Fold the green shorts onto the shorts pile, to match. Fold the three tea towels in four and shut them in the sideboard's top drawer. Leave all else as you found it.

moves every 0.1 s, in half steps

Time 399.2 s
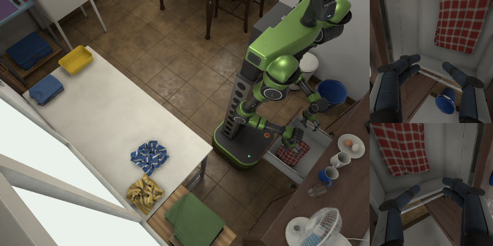C565 R664906381543585470564448443043t500469646i512530647m488529647e572837420 L703906425533585459436552557043t500531646i512470647m488470647e658837514

hold
L500498500
hold
hold
R499496502 L499496502
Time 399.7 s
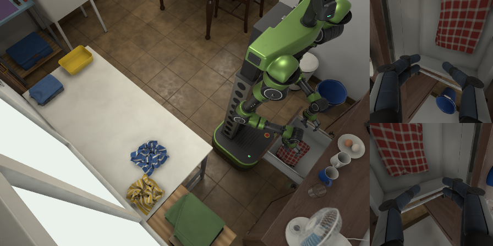C565 R664906381543585469563447444043t500469646i512530647m488529647e572837420 L703905425533585459436552557043t500531646i512470647m488470647e658837515

R499488502e499490502 L499488502e499490502
R497474501e499476502 L499474502e499476502
R500460500e500460500 L500458500e499460502
R500446500e500450500 L500446500e499450502
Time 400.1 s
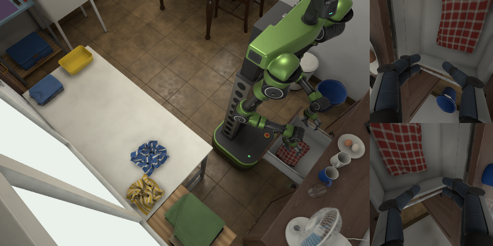C565 R664901381543585469563447444043t500469646i512530647m488529647e572834420 L703901425533585459436552557043t500531646i512470647m488470647e658834515

R500434500e499446502 L498434499e499446502
R499434502e499446502 L497436501e499446502
R499440502e499446502 L499440502e499446502
R499446502e500446500 L499446502e499446502
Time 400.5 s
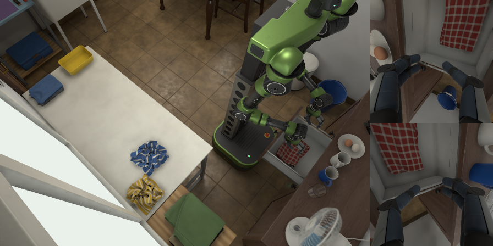C565 R664890381543585469563447444043t500469646i512530647m488529647e572825420 L703890425533585459436552557043t500531646i512470647m488470647e658825515

R499446502e500446500 L500446500e500446500
R500448500e500446500 L500448500e500446500
R498448499e500446500 L500448500e500446500
R498448499e500446500 L499448502e499446502
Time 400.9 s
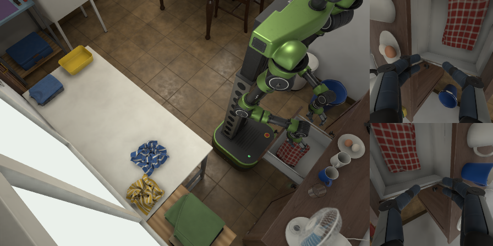C565 R664881381543585469563447444043t500469646i512530647m488529647e572816420 L703881425533585459436552557043t500531646i512470647m488470647e658816515

R499444502e500446500 L499444502e499446502
R499446502e500446500 L499446502e499446502
R499446502e500446500 L499446502e499446502
R499448502e500446500 L499448502e500446500
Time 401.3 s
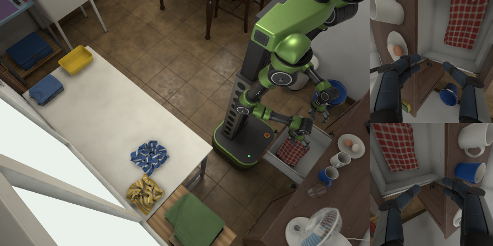C565 R664872381543585469563447444043t500469646i512530647m488529647e572807420 L703872425533585459436552557043t500531646i512470647m488470647e658807515

R500446500e500446500 L500448500e500446500
R500450500e500446500 L498452499e500446500
R500460500e502448501 L498460499e500448500
R499476502e500464500 L497474501e500464500
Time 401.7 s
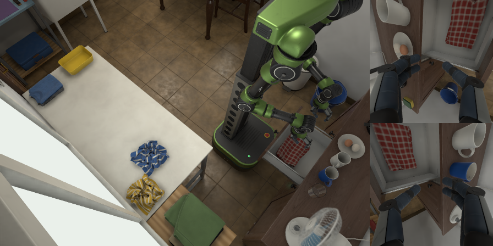C565 R664865381543585469563447444043t500469646i512530647m488530647e572798420 L703865425533585459436552557043t500531646i512470647m488470647e658798515

hold
hold
hold
L500498500
B499498496
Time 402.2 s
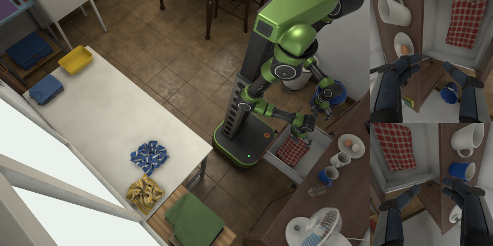C565 R664864381543585469563447444043t500469646i512530647m488529647e572796420 L703864425533585459436552557043t500531646i512470647m488470647e658795515

B498495490
B498493483
B497490476
B496487469
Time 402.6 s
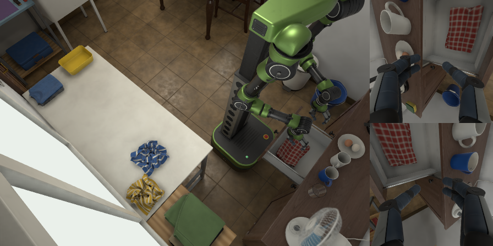C565 R656864377541585466560447440043t500469646i512530647m488529647e567796421 L698864419531585457440552560043t500531646i512470647m488470647e658796511

R497498498 B494484463
B493481457
B493479451
B492477445
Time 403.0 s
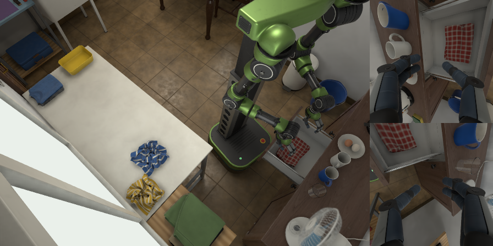C565 R636864368536585461551447432043t500469646i512530647m488529647e554796424 L683864404525585453449552568043t500531646i512470647m488470647e656796502

B491475440
B490472435
B489471431
B488469427
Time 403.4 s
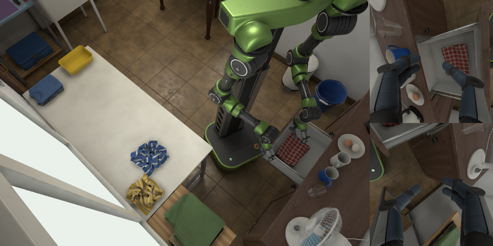C565 R604864361528585455537447423043t500469646i512530647m488529647e536796431 L657864387515585449463552577043t500531646i512470647m488470647e651796489

L498498503 B488468424
B487467421
B487466419
B487465417
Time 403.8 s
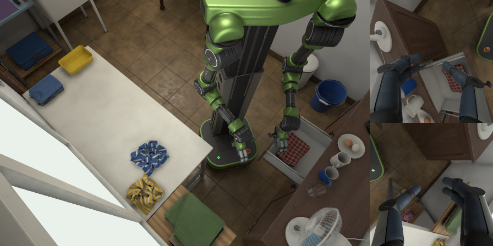C565 R565864361516585449517447417043t500469646i512530647m488529647e517796445 L623864373503585447483552583043t500531646i512470647m488470647e642795474

B486465416
B486465415
B486464415
B486464415
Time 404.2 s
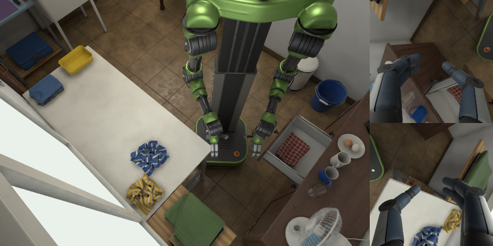C565 R525864371503585447496447415043t500469646i512530647m488529647e500796465 L584864368489585448504552585043t500531646i512470647m488470647e628795461

B486465417
B487466418
B487467420
B488468423
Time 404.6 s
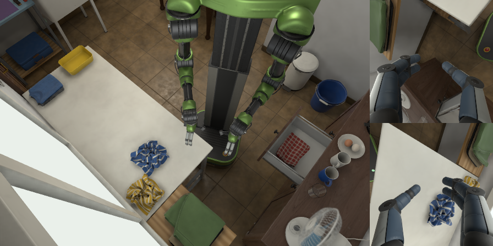C565 R491864390490585448475447419043t500469646i512530647m488529647e489796488 L547864373477585453525552581043t500531646i512470647m488470647e612795452

B488469427
B489470430
B490472434
B491474438
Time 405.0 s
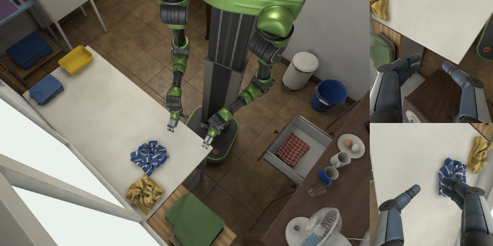C565 R466864413479585451459447426043t500469646i512530647m488529647e484796509 L517864384468585458541552575043t500531646i512470647m488470647e597796448

B491476444
B492479449
B493481455
B495483461
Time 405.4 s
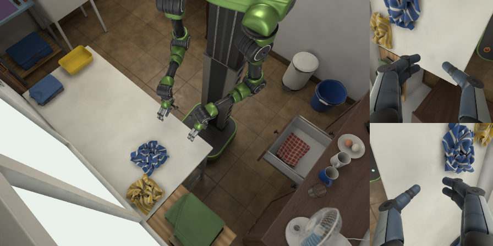C565 R451864432472585455448447433043t500469646i512530647m488529647e483796525 L498864396462585464552552568043t500531646i512470647m488470647e585795447

B496486468
B496489474
B497492480
B498495487
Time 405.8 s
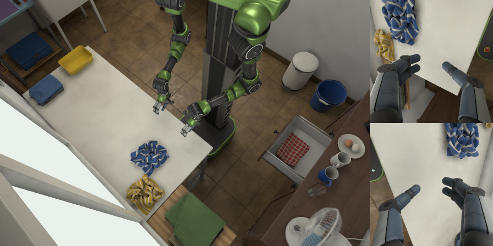C565 R445864442469585457444447437043t500469646i512530647m488529647e484796533 L489864402459585466557552564043t500531646i512470647m488470647e579795447

hold
hold
hold
hold
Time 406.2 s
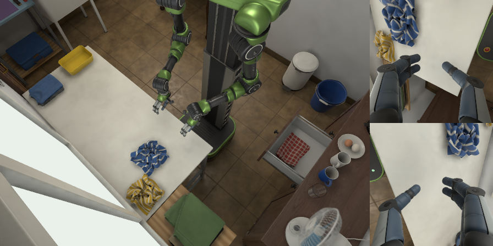C565 R445864442469585457443447437043t500469646i512530647m488529647e484796534 L489864402459585467557552563043t500531646i512470647m488470647e578795447

hold
hold
R498502496500498500500t500501500i500499500 L497502498502504501500
R495506488499496502500m500499500 L493506492501508503500t500499500i500501500m500501500
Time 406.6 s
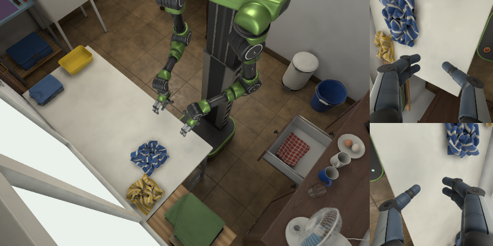C565 R445864442469585457444447437043t500469646i512529647m488529647e484796534 L489864402458585467557552563043t500531646i512470647m488470647e578796447

R492512477499494502500t500505499i500496499m500496499 L488510481503514506500
R489518471499492502500t500504500i500496500m500496500 L483514474505518507500
R487522463498490503500t500506499i500496499m500496499 L478518466506522510500t500496499i500503499m500503499
R483526458498490503500t500512497i500491498m500491498 L473520463506524510500t500498500i500502500m500502500
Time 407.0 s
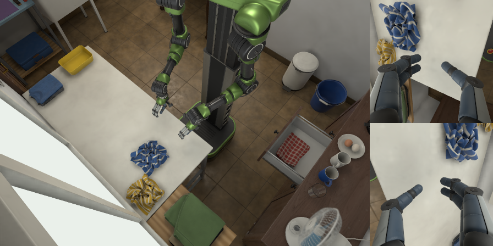C565 R443867436470584455448446434033t500475645i512525646m488525646e482797530 L485867398451584475561553558039t500528645i512472646m488472646e574796448

R482528455498488503500t500501500i500499500m500499500 L474522462506526510500t500497500i500502500m500503500
R482526455496488502500t500506498i500495499m500494499 L472522461506526510500t500500501m500501500
R484526456496488502500t500499502i500500501m500499501 L474524462506526510500t500497500i500502500m500502500
R484526456498488503500t500502500i500498500m500498500 L474522462506526510500t500499500i500499500m500499500
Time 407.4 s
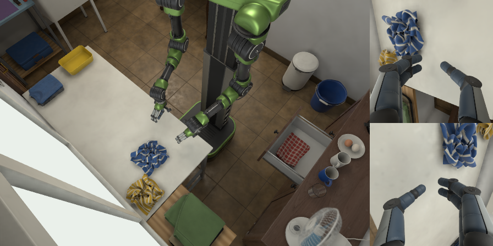C565 R440872428472583451453444432024t500480644i512521646m488521646e479798523 L480871391443581486566555550036t500526646i512474646m488474646e566798445

R485526454498488503500t500509497i500492498m500493498 L474522462506528510500i500501500m500501500
R484526456498488503500t500503501i500497501m500496501 L472522461506528510500i500499500m500499500
R484526456498488503500i500498501 L472522461506528510500t500496499i500502500m500502500
R482526455497488505500t500500503i500499502m500498502 L472522461506526510500t500499500i500503500m500503500
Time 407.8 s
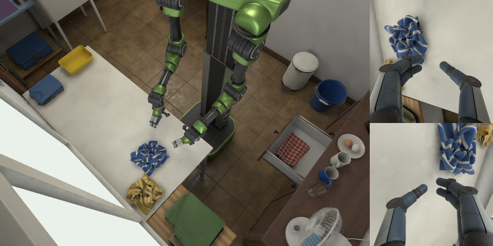C565 R437877420474582449459442429017t500483645i512518646m488517647e476799515 L475875385437578498571558541033t500524645i512474646m488474646e558799439

R482526455495488504500t500502501i500496501m500496501 L474522462506526510500t500496499
R484526456496488502500t500505500i500495500m500494500 L474522462506526510500t500500501
R484526456496488502500i500494500 L474522462506528510500t500497500i500501500m500502500
R484526456498488503500t500507498i500495498m500495498 L471522462507528511500t500500501i500501500
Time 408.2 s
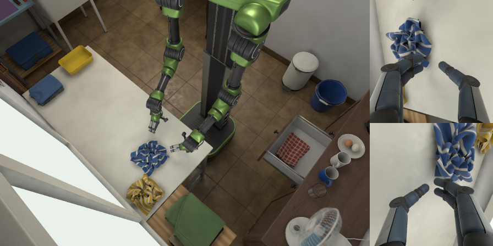C565 R434881413476580445465440428007t500488646i512512647m488511647e473799507 L470879379433574512573561532029t500523645i512477646m488477646e550799430

R484524459498488503500t500503500i500497500m500496500 L473520463506526510500t500497499i500502500m500502500
R485522462498490503500t500505500i500495500m500495500 L475518467506522510500t500501500i500499500m500499500
R487516470498492503500 L483514474503518506500i500501500m500500501
R491512479499494502500t500504500i500495500m500495500 L488510481503514506500
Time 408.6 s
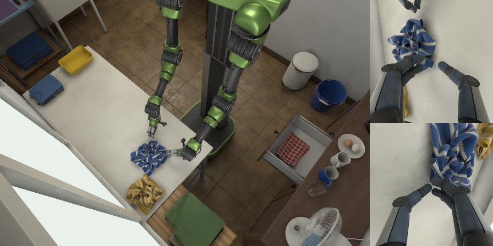C565 R431885406477579443471439427000t500493645i512508647m488507647e470798500 L466882373431569523573564525028t500523645i512477646m488477647e542796419

R495506488t500502499i500498499m500498499 L493504492m500501500
R499502495t500510495i500492496m500492496
Rt500518490i500486493m500485493 L500500500
Rt500523486i500482491m500481490
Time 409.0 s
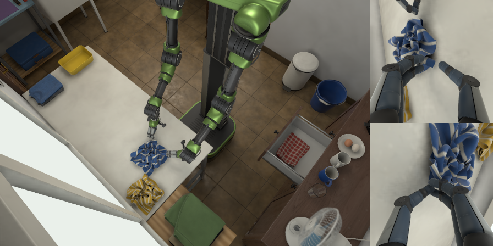C565 R431886405478579443471439426000t500498643i512503645m488503645e469798497 L466882372431568525572565523028t500523645i512478646m488478646e540795416

Rt500516491i500487494m500486493
Rt500509496i500493497m500492496
Rt500501499i500499500m500498499 L497498501
Rt500497501i500502501m500501501 L495500501
Ri500502501 L487502502
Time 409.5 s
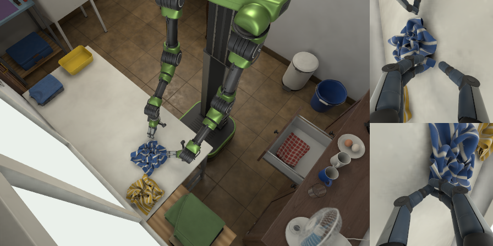C565 R431886405478579443471439426000t500496644i512504646m488504646e469798497 L465883372431568525573565523028t500523645i512478646m488478646e539795415

Rm500501500 L483504502
Ri500501500 L477504500
L472504500
L469502498
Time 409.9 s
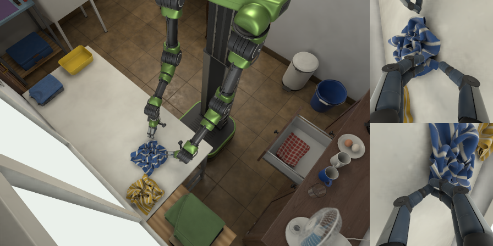C565 R431886405478579443471439426000t500496644i512505646m488504646e469798497 L461883372431568525572565523028t500523645i512478646m488478646e536794413

Rm500499500 L469500498
L469498498
L468498495
Ri500499500 L471498495
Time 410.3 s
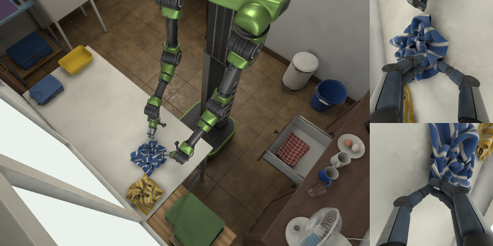C565 R431886405478579443471439426000t500496644i512505646m488504646e469798497 L455884371431568525573565523028t500523645i512478646m488478646e532792410

L472496496
L477496496
L481494496
L488496497
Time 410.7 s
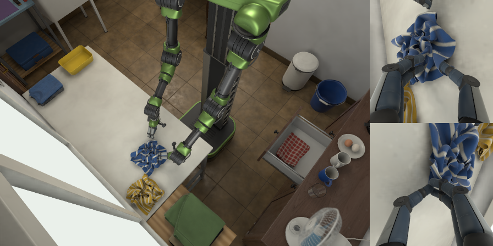C565 R431886405478579443471439426000t500496644i512505646m488504646e469798497 L451883370431568525573565523028t500523645i512478646m488478646e528790407

hold
L499498502
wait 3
Rt500501500
Rm500499499
hold
hold
L498500503
L495500504
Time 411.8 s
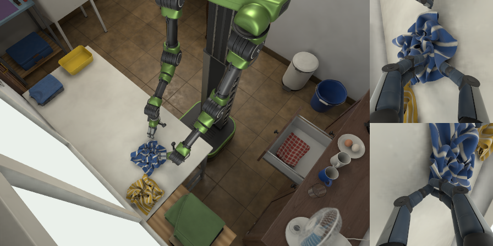C565 R431886405478579443471439426000t500496644i512505646m488504646e469798498 L451883370431568525573565523028t500523645i512478646m488478646e528790407

L492502507
L490502506t500497500i500503500m500503500
L494500506t500497499i500502500m500502499
L500496504t500490497i500507498m500507498
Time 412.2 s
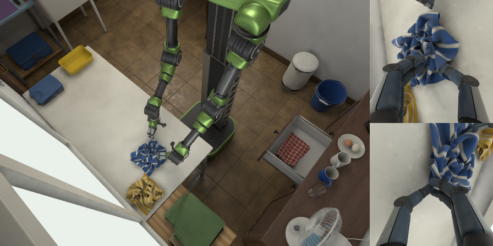C565 R431886405478579443471439426000t500496644i512505646m488504646e469798498 L449884371431568525573565523024t500521645i512480646m488480646e526789406

L505494503t500496500i500504500m500504500
L507494504i500503501
Lt500499501i500502501m500502501
L505496503t500497501i500504501m500503501
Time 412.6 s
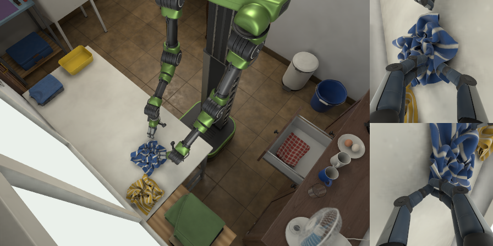C565 R431886405478579443471439426000t500496644i512505646m488504646e469798498 L450883371431568525573565523016t500517645i512484646m488484646e527790407

Lt500496500i500505500m500504500
Lt500496500i500505500m500505500
Lt500495500i500505500m500505500
Li500505500m500505500
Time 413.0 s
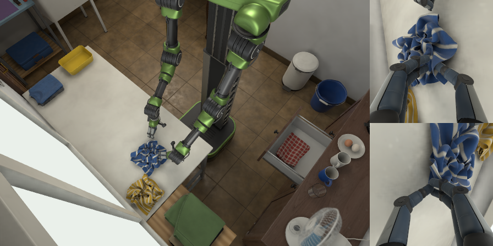C565 R431886405478579443471439426000t500496644i512505646m488504646e469798497 L450883371431568525573565523006t500512645i512489647m488489647e528790407

Lt500496500i500505500m500505500
Lt500495500i500505500m500505500
Li500505500m500505500
Lt500495500i500505500m500505500
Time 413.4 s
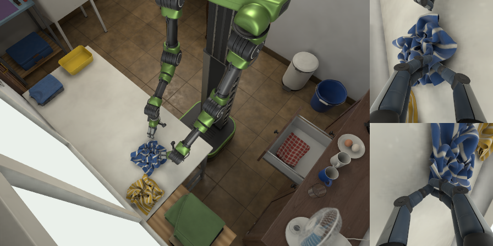C565 R431886405478579443471439426000t500496644i512505646m488504646e469798498 L450883371431568525573565523000t500508646i512494647m488494647e528790407

Lt500495500i500506500m500506500
Lt500496499i500506499
Lt500487494i500512495m500510495
Lt500477487i500520490m500518490
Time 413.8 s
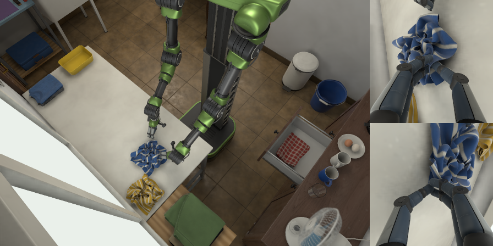C565 R431886405478579443471439426000t500496644i512505646m488504646e469798498 L450883371431568525573565523000t500507647i512495648m488496648e528790407

Lt500471482i500525486m500523487
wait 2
Lm500521488
R502498508 L502492504
R503496515 L505484507
R504492525498500499500t500499500i500501500 L509472512
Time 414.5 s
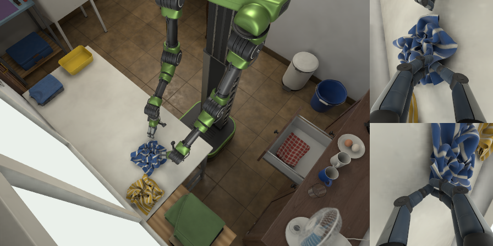C565 R431886406478579443471439426000t500496644i512505646m488504646e469798498 L450882371431568525573565523000t500506646i512496648m488498647e529791408

R507490532497502498500t500498501m500501500 L514462515497500501500
R508488534492506493500t500492502i500506501m500507501 L518456517495496504500
R507488536486510488500t500495502i500503501m500504501 L520452518492494507500
R506488534481514485500t500492501i500507501m500507501 L520452518491492508500
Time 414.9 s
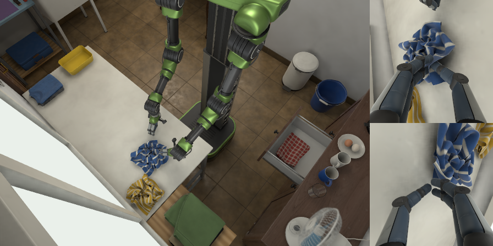C565 R432884411479578440467437430000t500491646i512508646m488508646e472799505 L453876374430568522571566523000t500506646i512496648m488498647e535794415

R503488532479514484500t500498500i500502500m500502500 L518454517491492508500
R505490528479516484500t500495500i500505500m500505500 L519458515491490508500
R503490527479516481500t500499500i500501500m500501500 L518460513490490510500
R504490525479516481500t500496500i500504500m500504500 L520460514490490510500
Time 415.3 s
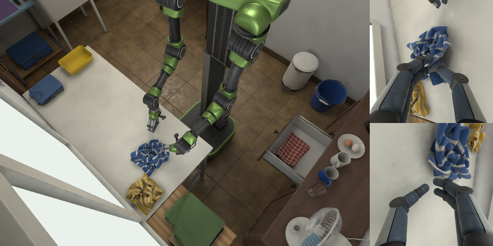C565 R432882415481572433455433441009t500486646i512512647m488512647e475799512 L456868376426566514567571523000t500506646i512496648m488498647e544797424

R505492524479514481500t500499500i500501500m500502500 L518460513490490510500
R504492521479514481500t500497500i500504500m500504500 L518460513490490510500
R504492521479516481500t500499500i500501500m500502500 L515460513488490509500
R505492519479516481500t500497500i500503500m500503500 L515460513488490509500
